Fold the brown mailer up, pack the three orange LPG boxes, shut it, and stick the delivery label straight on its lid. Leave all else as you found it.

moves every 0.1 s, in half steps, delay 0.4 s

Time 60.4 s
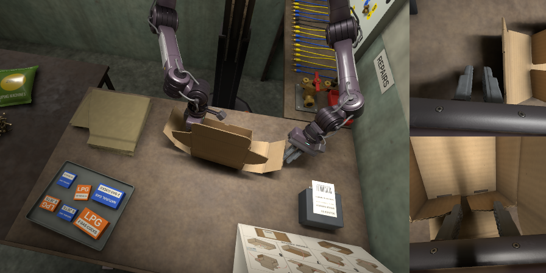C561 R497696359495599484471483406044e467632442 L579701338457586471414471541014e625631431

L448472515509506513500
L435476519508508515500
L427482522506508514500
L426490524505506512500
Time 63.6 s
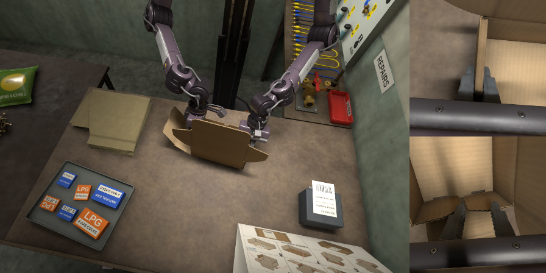C561 R497696359493597477473476407036e463632445 L547705346488591459404501529009e613636432

L500512500501502503500
L500516500
L500522500
L500532500
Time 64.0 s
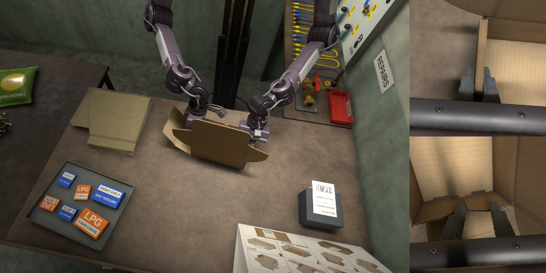C561 R497696359493597476473476407036e463632445 L548706346488591459404501529009e613636432

L499540502
L501542503
L500538504
R500512504503502499500 L500536504
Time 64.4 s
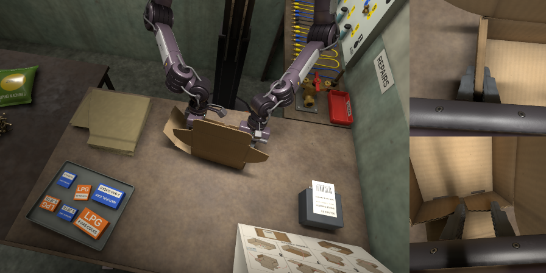C561 R497696359493597476473475407036e463632445 L547707345487590459404500530009e612636432

L500536504
L502536505
hold
hold
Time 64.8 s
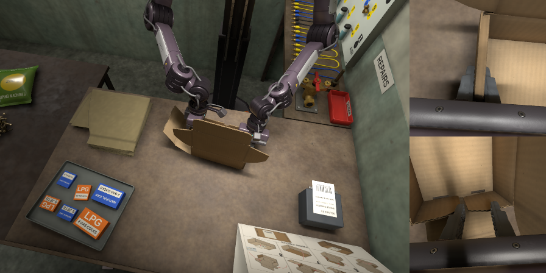C561 R497696359493597476472475407036e463632445 L547710345487590458404500530009e612636431

L500538504
L500540504
hold
L500536504
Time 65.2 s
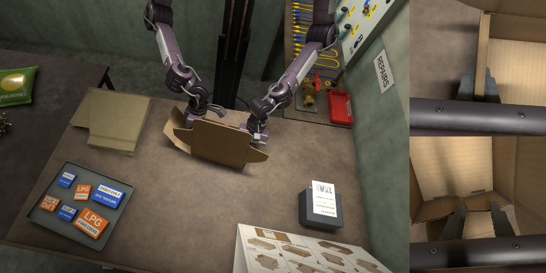C561 R497696359493597476472475407036e463632445 L547710345487590459404500529009e611636431

hold
hold
R501486503503500499497 L500528504
R501458503503502499492 L500520504
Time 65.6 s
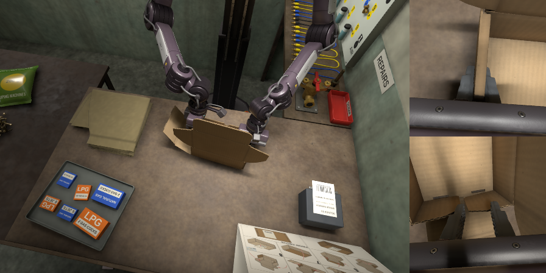C561 R497696359493597476472476407036e463632445 L547711345487590459404500530009e611636431

R496428503498512495500 L500512504
R488418510492526489490e566532534 L500506504
R472438522486546482500e554540567
R456466532482564473500e513534582 L500504504
R448480533479574470500
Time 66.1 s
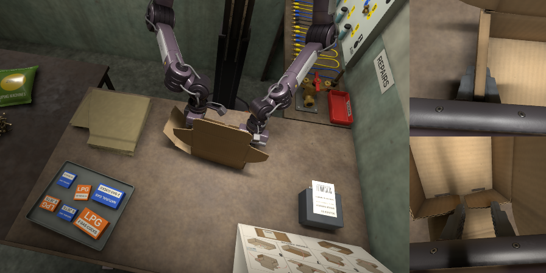C561 R497688360494597477468476408036e467634446 L547711345487591459404500530009e611636432

R447488532479574470500
R445492531481572466500
R439494530483570463510
R429496527489566459500
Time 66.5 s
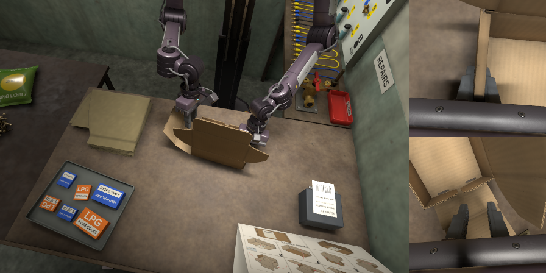C561 R490679364499595468434475429026e473642463 L547711345487591460405500530009e612636432

R419500525493560454523
R417514524499552453500e587502473
R425532521503542453500e558494441
R467558508502524468500e513498482
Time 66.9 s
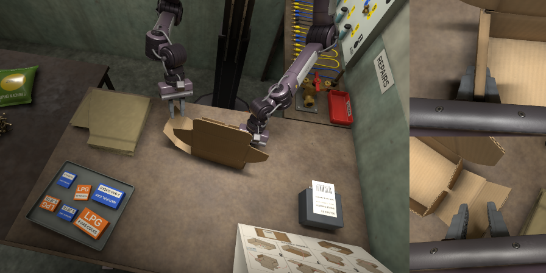C561 R476677371503589455403492478026e474645479 L547711345487591460405500530009e612636432

R511582496502508487500
R521578497503502499500
R519556498
R512530499501500503500
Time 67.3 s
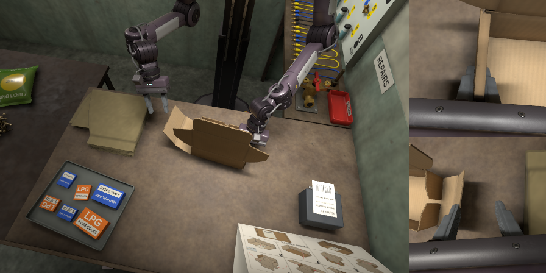C561 R461684374518585451405529515049e488644474 L547711345487591460405500530009e612636432

R505512503
hold
hold
R519498494498498499520
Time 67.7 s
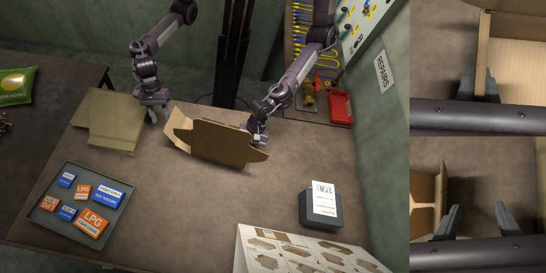C561 R464697373518586452406529516049e483645480 L547711345487591460405500530009e612636432

R540496486499496497500
R553488483499496493500
R555482483499494488500
R555480483500494487500
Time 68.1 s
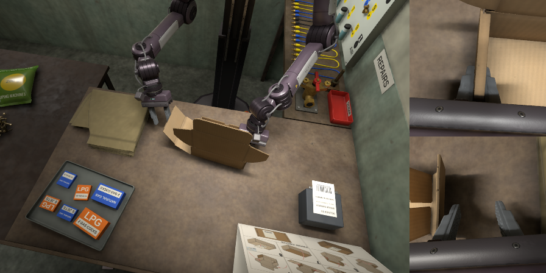C561 R466697373518586452406529516049e483645480 L547711345487591460405500530009e612636432

R554484484499492484500
R557488483499492484500
R558492482499494484500
R555494483498494486500e506496478
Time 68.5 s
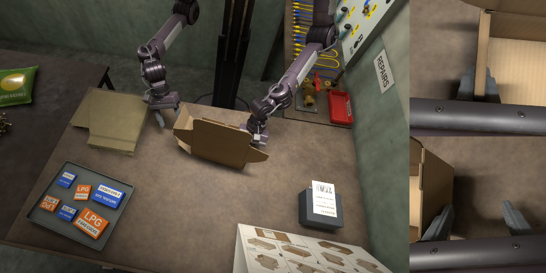C561 R476694369526584452407535512069e488644476 L547711345487591460405500530009e612636432

R557498483499496488500e494498486
R563506480503496490500e495498482
R569514478504496491497e494498479
R550524484509502504500e487500494
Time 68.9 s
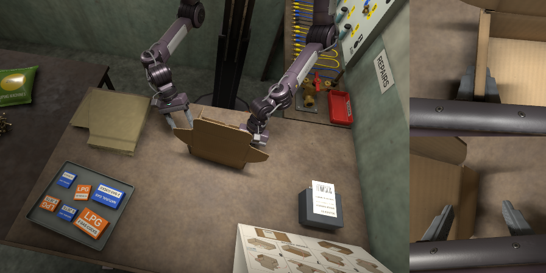C561 R489692365538580453412546507069e492643470 L547711345487591460405500530009e612636432

R521532494512510521490
R502534501506510523500
R494532504499508520479
R492530503497508523500
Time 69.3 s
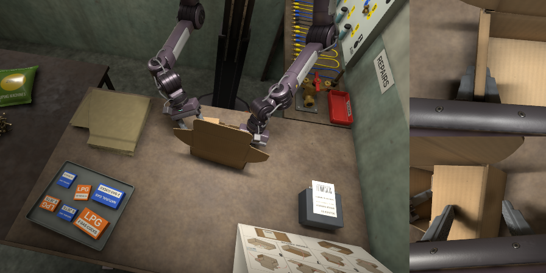C561 R502694360544579456414551506069e491643468 L548711345487591460404500530009e612636432

R496530503498508526492
R495522502501510525494
R499514502502510523493
R496508503505510522494
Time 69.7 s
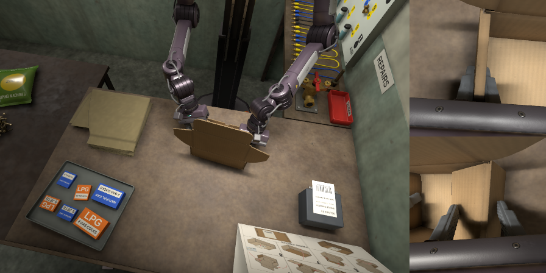C561 R502701360527586457408536514049e483644472 L548711345488591460404500529009e612636432

R494506504505510522490
R495504502505510522490
R496504503503510521490
R491502505502506514490
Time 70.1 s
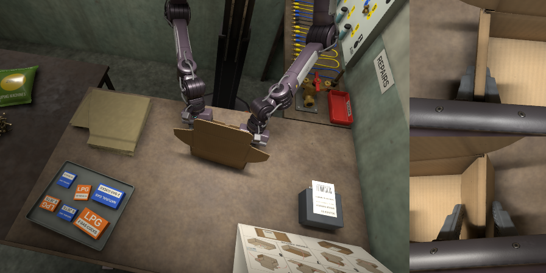C561 R501705360504590457404515523041e475644471 L548711345488591460404500529009e612636432

R486498506500502504472
R490496506
R488494505
R492494503
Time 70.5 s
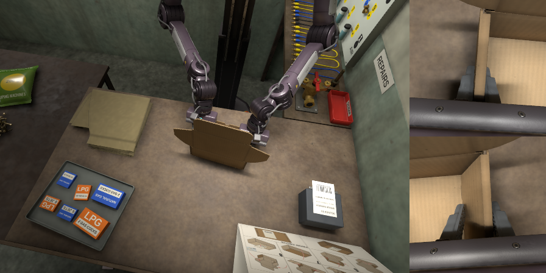C561 R500706361487591460404500529026e470642465 L548711345487591460404500530009e612636432

R493494501
R496496503
R504494502
hold
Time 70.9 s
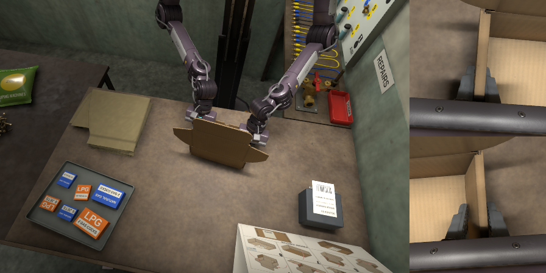C561 R499705361488590459404500529022e469642466 L547711345487591460405499530009e611636432

R503496499500500500497
hold
hold
hold
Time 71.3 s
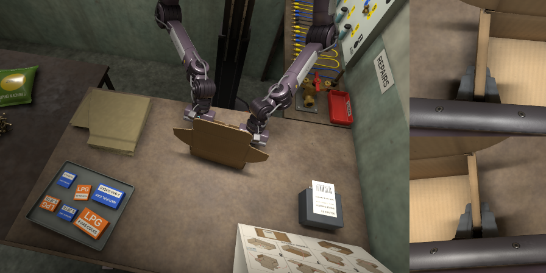C561 R497705362487591460405500530009e469642466 L547711345487591460405500530009e611636432

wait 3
R503506499499498497500
R503516495499496497500
R504520497
R503528499
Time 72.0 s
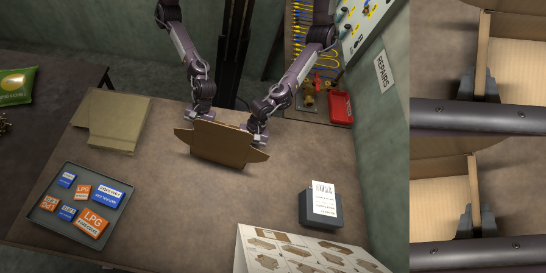C561 R498705361487591460404499530009e469642466 L548711345487591460404500529009e611636432

R502536501
R500544500500500500505
R502550501
R501548503
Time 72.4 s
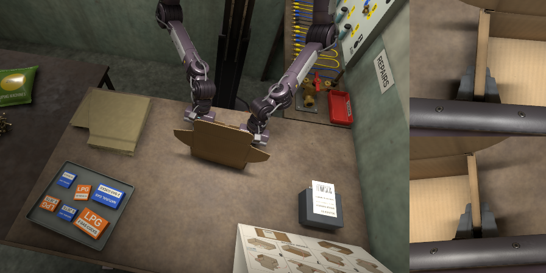C561 R498705361488590459404500528009e470642465 L548711345488591460404500528009e611636431

R503544504
R503536504
R503530504
hold
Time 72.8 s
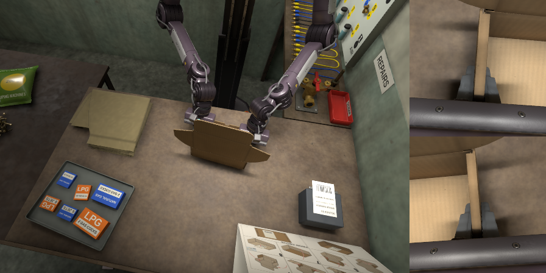C561 R498709360488590458404500528010e471642464 L548711345488591460404500528009e611636431

hold
R503516504 L496498503499502502500
R503504504 L498494504
R503494504 L498490504499500502500
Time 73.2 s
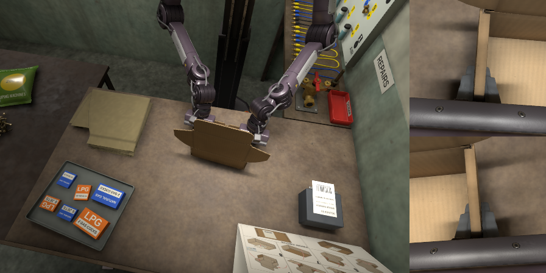C561 R498710360488590459404500529009e471642464 L548711345488591460404500528009e611636431

R498488504 L497488505
R483488503500496500500 L481488511499496502500
R462494499500492500500 L464494514498492499500
R446498496501490498500 L446496514498490499500
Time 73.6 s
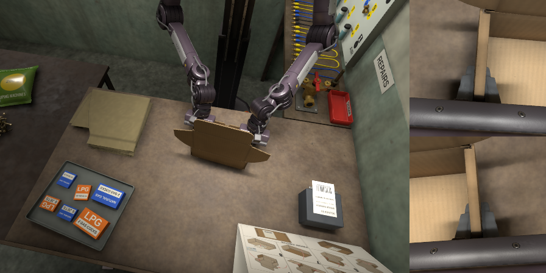C561 R498710360488590459404500528009e471642465 L548710345488591460404500528009e612636432

R439500492501488498500 L437498514499488502500
R438500490502488501500 L436498513499488502500
R438500490502488501500 L437498514499488502500
R439498492500488500500 L437496516499488502500
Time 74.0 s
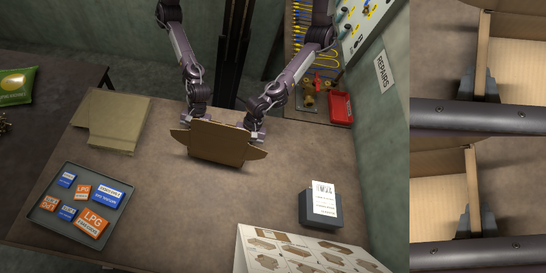C561 R489709359491590458402500522009e468642467 L540709347491591459402500522009e608637432

R439498492500488500500 L436498517497488501500
R440500491500488500500 L437496516497488501500
R444500492501490498500 L442496514499488502500
R452498494501492498500 L450496511499492502500
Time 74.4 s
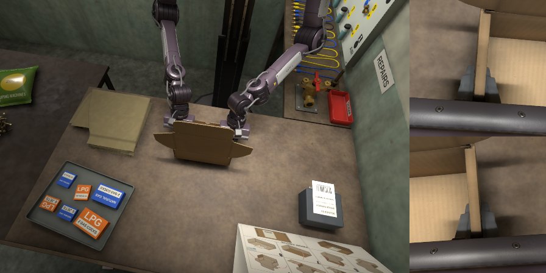C561 R476709357494591458401500513009e466642468 L529709350495591459401500513009e599637430

R464498496502494501500 L462498508499494502500
R483502498502496501500 L481504506
R497508501 L496506505
L503504504498500499500
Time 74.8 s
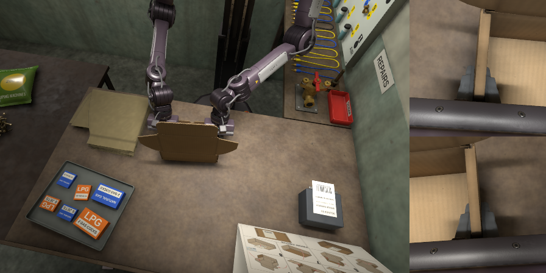C561 R462709355499590457400501504009e463641467 L515709352499591458400500503009e588636427

hold
hold
hold
R504500502500500500513 L501500503499500502513
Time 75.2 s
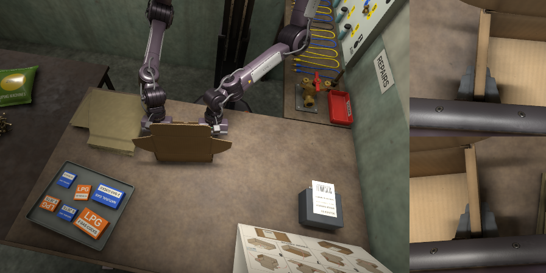C561 R461710354499590457400500502009e462640465 L514710353500591458400500502009e585636427

L503502504
hold
R504494502 L501494503
R504474502 L501472503e509496491
R502446501 L504448502498500499500e515498492
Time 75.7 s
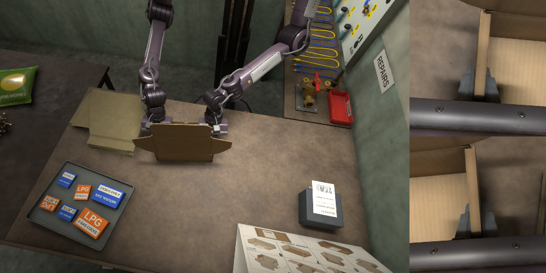C561 R461710354500590457400500502009e462640465 L514711353499591458400500502009e585636427

R502418501 L504416500
R497402505500502500507 L509398504500500500504
R464412518499512502500e504502506 L535404515496502500500
R429436532497522505509 L567422526491506500505
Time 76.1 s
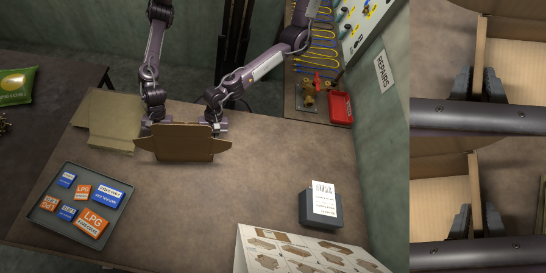C561 R461702354500590457400500502022e463640466 L513702353499591458400500502022e588636426

R405458540496530505500 L588436534488508501500
R395470542494532504509 L597444539486510502506
R391476545495534506500 L600448540486510502500
R391476545495534506509 L601450539487508500504
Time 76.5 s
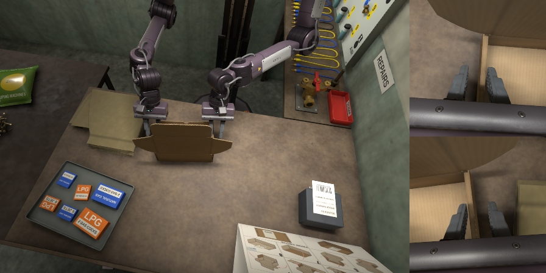C561 R450685359493590456401498514038e463641469 L523682357497589454400499505031e598638430

R389476544493534505500 L597452539487508500500
R389476544493536505509 L590454535487510500503
R390474546496536505500 L571462528489508499500
R390474546496534505509 L549474522493504501500
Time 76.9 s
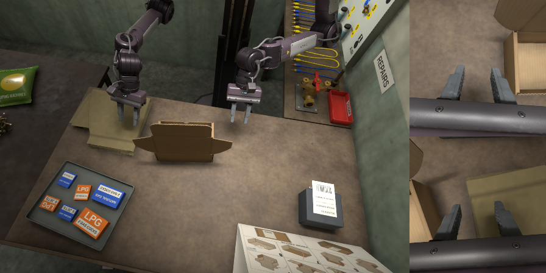C561 R429681367480587456407496536056e460641477 L542672365493584446401499511041e622636442

R390476546495534506500 L526488511496502500500
R390476546495534506509 L507496504498500499500
R390476546495534506500
R392476547493534505509
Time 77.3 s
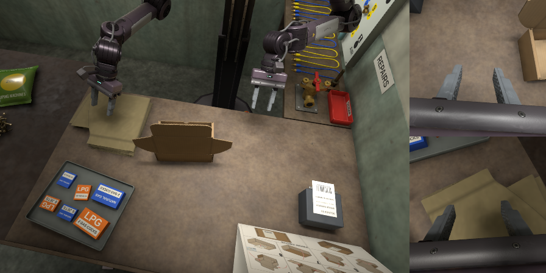C561 R404675377465585460420496559074e456640481 L557664371489579440402499517044e638630455

R391474549493534505500e461480503
R393472550495534506509 L504500502
R394472548495536506500
R396474549493534505509
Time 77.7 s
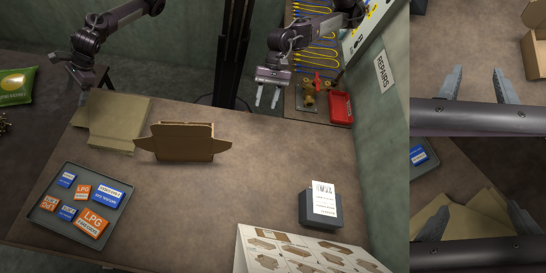C561 R377670388451581468441496581092e450637483 L558663371489579439402500517044e639629455

R397474547495532506500
R406476543496532505500
R427480535496526505500
R451486527498516504500
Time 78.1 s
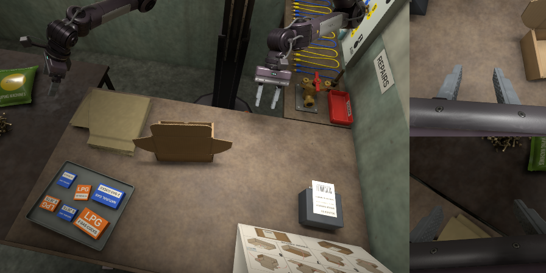C561 R352664399441577478464498593110e441632482 L558663371489579439402500517044e639629455

R477490515499508502500
hold
hold
hold
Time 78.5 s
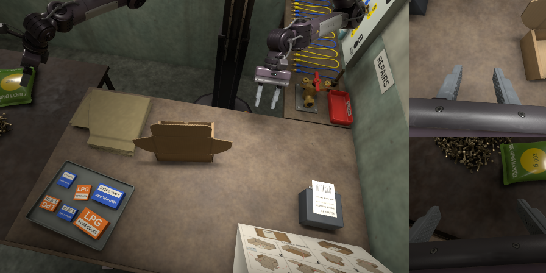C561 R337661406436576487480500598110e434627479 L558663371489579439402500517044e639629455

hold
hold
R504498500 L504500502
R506498501 L505500503
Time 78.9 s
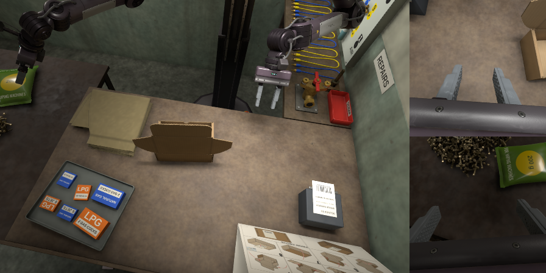C561 R337661406436576487481500598110e434627479 L558663371489579439402500517044e639629455

hold
hold
hold
B500499502
B498496509
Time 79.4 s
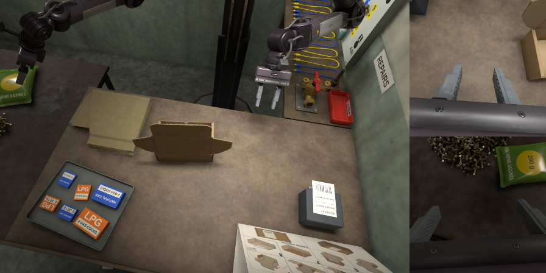C561 R337661406436576487481500598110e434627479 L558663371489579439402500517044e639629455

B496491520
B494487531
B493483540
B491479549
L501500503 B490475557
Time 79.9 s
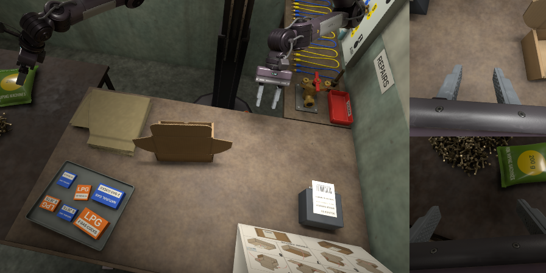C561 R338661402436576486479500598110e433627477 L560664372490579439401500516044e638629459

B489472563
B488470569
B487468573
B487467575
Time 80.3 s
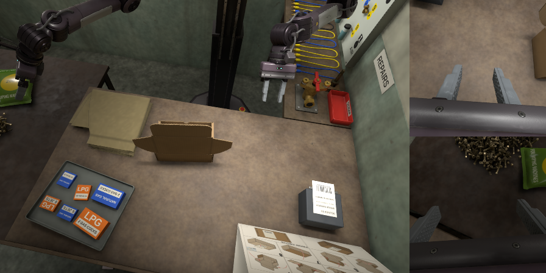C561 R344661381438576478466500594110e427627466 L568663381499579438400500502044e633629479

B487466577
B487466578
B488467576
B488469572
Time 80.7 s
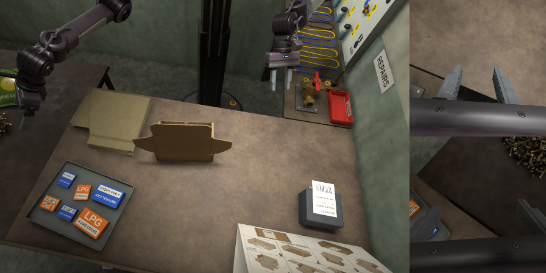C561 R359661348445576465446500584110e422627449 L577664396512579440402500480044e620629507

B488470568
B489473563
B491476556
B492479548
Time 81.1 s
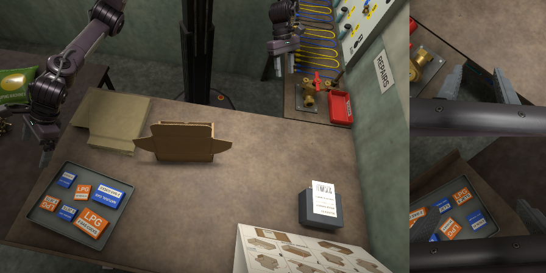C561 R386661313456576452426500567110e421627429 L585663417527579445410500455044e600629532

B493483539
B494487530
B496492520
B498496510
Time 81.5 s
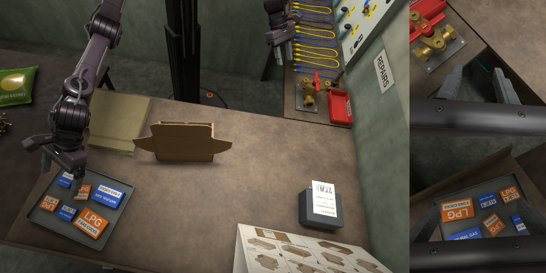C561 R410661294465576445415500553110e423627415 L586664432537579451420500440044e581629548

hold
hold
hold
hold
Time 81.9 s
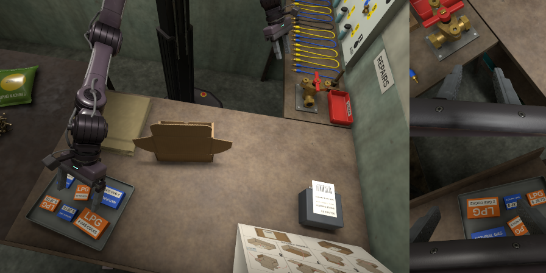C561 R419661289469576442412500548110e424627410 L586664437540579453424500435044e573629553

hold
R499500504 L499500502
R501510504e501510498 L501512504e497516497
R501524504e501528496 L501528504e495532497
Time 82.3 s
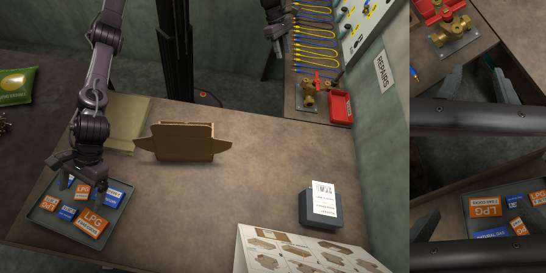C561 R419661289469576442412500548110e424627410 L587664437540579453424500435044e573629553

R500538502e501538498 L501542504e501540498
R500546502e501540498 L499550502e508538498
R500546502e501540498 L500548502e508538498
R499540504e501540498 L499540502e500542498
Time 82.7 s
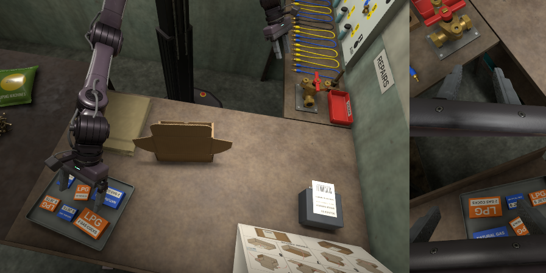C561 R419663289469576442412500548110e424630410 L587666437540579453424500435044e573632553

R499534504e500538498 L499536504e495544497
R501530504e499538496 L499534504e491548498
R501520504e501534496 L500522502e485548495
hold
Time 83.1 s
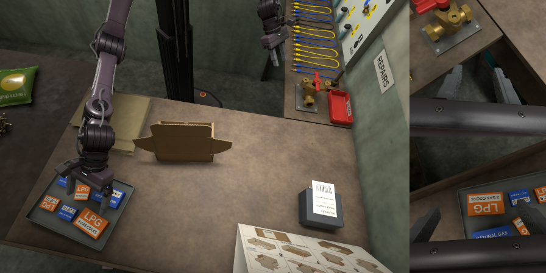C561 R419674288469576442412500547110e424639410 L587676437540579453424500435044e575640553

hold
hold
hold
hold
